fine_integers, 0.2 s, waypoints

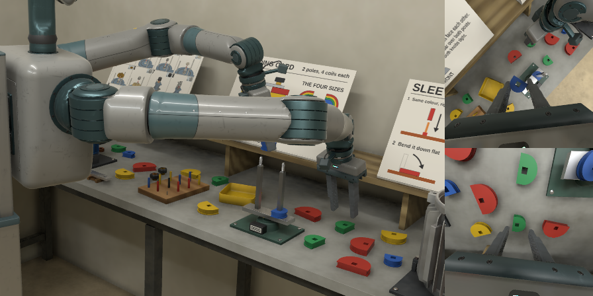R 765 -350 63, 28 5 -96, -14 99 1, 54. L 612 -187 232, 27 -12 -96, -41 -91 0, 46. Base. Camera -483 -1405 707, 58 76 -29, 80 -60 5
76524,-34986,6266,-2052,28457,398,5371,61175,-18748,23157,29798,-6449,4482,4633,0,0,0

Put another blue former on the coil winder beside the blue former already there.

76656,-35067,5902,-2052,28416,363,5371,57776,-20131,23048,29004,-8735,4281,3643,8,9,4
